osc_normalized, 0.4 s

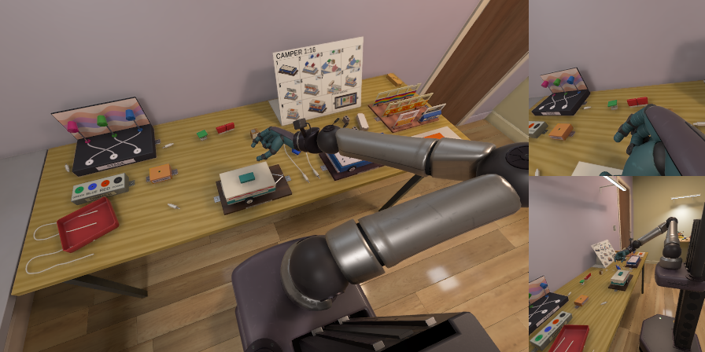R 456 4 179, 0 82 -58, 100 0 0, 27, tips 15 18 124, 15 76 125, 6 44 74, -10 40 66, -21 40 59. Base. Camera 8 130 733, 52 -18 -83, -32 -95 0

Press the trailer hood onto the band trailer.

done
